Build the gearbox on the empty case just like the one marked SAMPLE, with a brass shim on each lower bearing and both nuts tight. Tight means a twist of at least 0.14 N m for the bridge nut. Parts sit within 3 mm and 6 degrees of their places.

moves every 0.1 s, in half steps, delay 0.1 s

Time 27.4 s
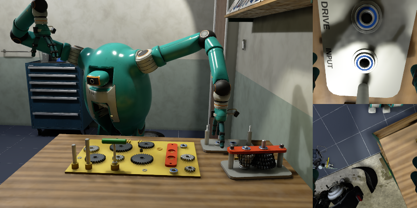C514 R360529607500600500589500455126t500425646i512574647m488574647e312506652 L573618552500600502497502400126t500575646i512426647m488427647e563509604

L483428499e503486546
L466418494t500495500i500505500m500504499
L442430489t500488500i500513500m500512499
L421454487t500488500i500512500
L407482483499500502500t500490500i500511500m500511500
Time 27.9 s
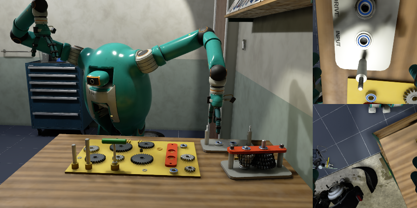C514 R360529608500600500589500455126t500425646i512574647m488574647e312506652 L565601551501600502496502400120t500569646i512432647m488432647e563505614

L402504481497500501500t500493500i500511500m500512500
L400522480497500501500t500495500i500512500m500512500e501514461
L402530481497500503500t500495500i500511500m500512500
L404532482t500494499i500512496m500512495
L404534482t500492499i500512491m500512491
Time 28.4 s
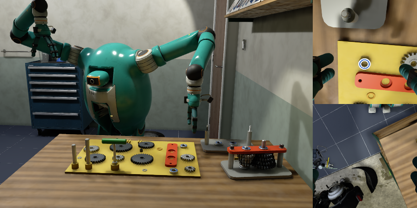C514 R360529607500600500589500455126t500425646i512574647m488574647e312506652 L539602546500600500496500400089t500557646i512451647m488451647e562506606

L404538482500502500500t500491500i500513485m500514485
L408542482t500491498i500512488m500512489
L412548483t500490494i500511493m500511493
L422552485t500491490i500510498m500510498
L445550491t500487486i500506499m500506499
